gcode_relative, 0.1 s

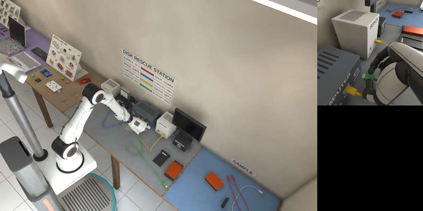R 690 -15 32, 49 17 -85, 22 -97 -6, 5, tips 23 47 154, 28 82 158, 9 64 88, -14 62 78, -32 60 71. Base. Camera -142 -819 1550, 52 43 -73, 72 -69 11

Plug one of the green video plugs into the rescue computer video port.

G91 G1 X3.9 Y-0.1 Z0.5 A0.0 B1.8 C-2.4 S0.0
